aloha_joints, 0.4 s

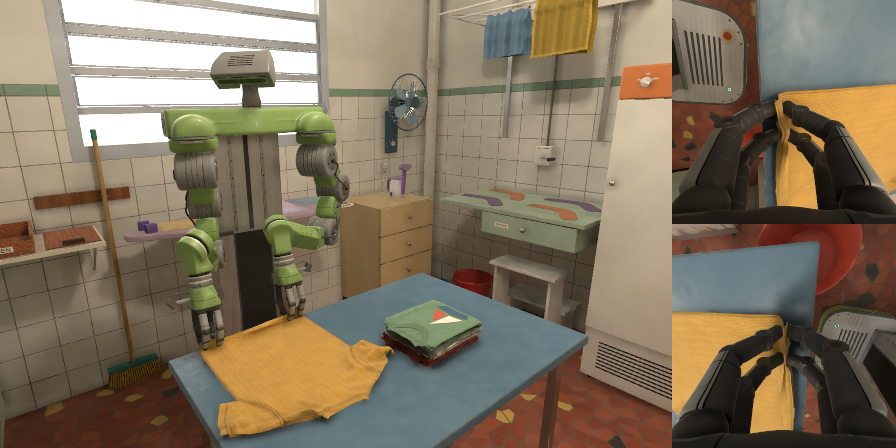R joints 18 -44 43 120 55 -134 -154, 335 -259 28, 25 1 -97, -96 -13 -24, 0, tips 18 -7 147, 18 9 147, -18 9 147, -18 -7 148. L joints -54 -47 68 92 36 -133 -74, 298 -8 24, 24 3 -97, 96 13 24, 0, tips 19 4 147, 18 -12 147, -18 -9 146, -18 7 148. Torso joints 658. Base. Camera 1343 -435 599, -84 47 -26, 49 87 -2
[-0.936, -0.823, 1.183, 1.602, 0.633, -2.322, -1.285, 0.00, 0.019, 0.004, 0.147, 0.018, -0.012, 0.147, -0.018, -0.009, 0.146, -0.018, 0.007, 0.148, 0.316, -0.761, 0.755, 2.088, 0.953, -2.340, -2.689, 0.00, 0.018, -0.007, 0.147, 0.018, 0.009, 0.147, -0.018, 0.009, 0.147, -0.018, -0.007, 0.148, 0.658, 0.000, 0.000, 0.000]

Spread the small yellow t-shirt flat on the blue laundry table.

[-0.941, -0.823, 1.177, 1.608, 0.621, -2.315, -1.286, 0.46, 0.019, 0.037, 0.146, 0.018, -0.036, 0.146, -0.018, -0.037, 0.146, -0.018, 0.037, 0.146, 0.316, -0.760, 0.754, 2.088, 0.951, -2.338, -2.691, 0.46, 0.018, -0.036, 0.146, 0.018, 0.036, 0.146, -0.018, 0.036, 0.146, -0.018, -0.036, 0.146, 0.657, 0.000, 0.000, 0.000]
